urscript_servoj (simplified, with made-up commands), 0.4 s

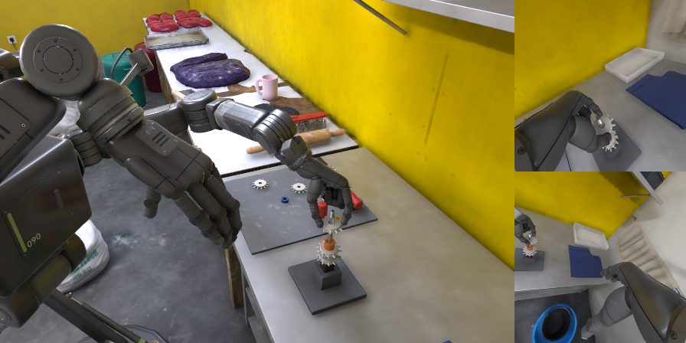R joints 131 24 -80 68 -95 98 -136, 550 -132 424, 0 0 -100, 100 0 0, 96, tips 15 -12 123, 21 106 124, 4 106 125, -13 107 122, -28 104 102. L joints 107 32 -89 69 73 -62 70, 704 160 209, 17 -37 -91, -94 -34 -3, 21, tips 16 -23 125, 15 -73 126, 7 -45 62, -10 -43 56, -22 -42 51. Torso joints 239. Base. Camera 750 -445 731, -27 79 -55, 95 30 -4
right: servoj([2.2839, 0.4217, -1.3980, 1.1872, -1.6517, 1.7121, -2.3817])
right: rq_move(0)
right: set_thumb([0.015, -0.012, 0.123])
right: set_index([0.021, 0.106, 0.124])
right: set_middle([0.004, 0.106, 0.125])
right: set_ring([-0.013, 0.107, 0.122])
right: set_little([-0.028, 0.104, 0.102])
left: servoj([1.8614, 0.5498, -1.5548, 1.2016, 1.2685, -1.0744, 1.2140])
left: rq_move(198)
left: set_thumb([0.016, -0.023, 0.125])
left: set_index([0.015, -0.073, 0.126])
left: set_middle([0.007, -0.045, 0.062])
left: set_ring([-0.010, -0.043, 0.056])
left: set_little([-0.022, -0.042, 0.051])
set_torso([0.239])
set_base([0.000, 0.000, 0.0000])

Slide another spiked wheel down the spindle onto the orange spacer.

left: servoj([1.7908, 0.5713, -1.5653, 1.2435, 1.2054, -1.0184, 1.2609])
left: rq_move(238)
left: set_thumb([0.016, -0.034, 0.123])
left: set_index([0.016, -0.062, 0.124])
left: set_little([-0.021, -0.041, 0.052])
set_base([0.000, 0.000, 0.0004])
